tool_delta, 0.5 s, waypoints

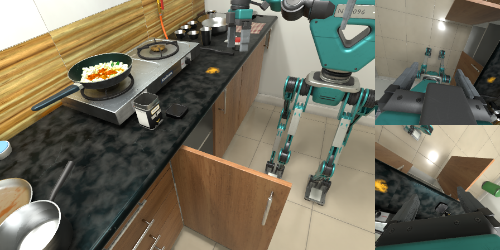R 158 341 826, -6 97 -23, 28 -20 -94, 94. L 450 225 605, 0 100 0, -87 0 49, 94. Camera 1383, -6 65 75, 100 9 0

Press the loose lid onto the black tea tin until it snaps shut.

R456508549474504580500 L500500500
